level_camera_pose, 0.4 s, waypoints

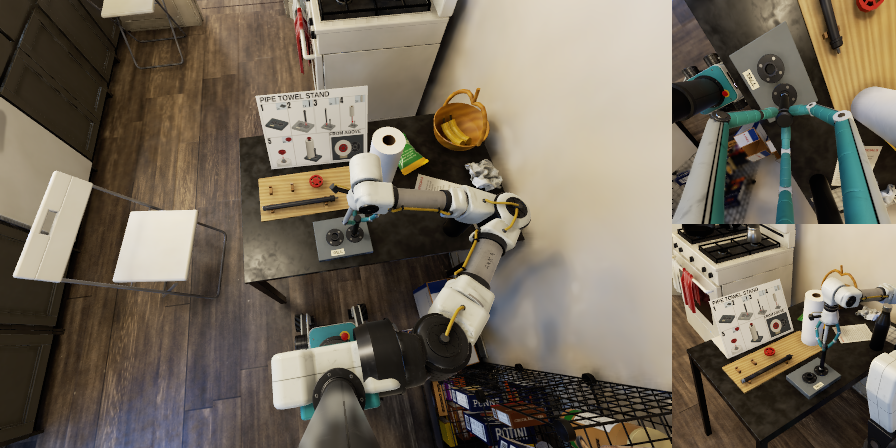R 69 895 375, -1 100 -1, 72 1 69, 21, tips 0 -16 199, 16 6 199, -13 11 199. Camera 1075, 0 93 37, 100 0 0
R517724344499600499572501569021t500500500i500500500m500500500

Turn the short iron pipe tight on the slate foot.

R518724344499600499574501568005t500501500i499499500
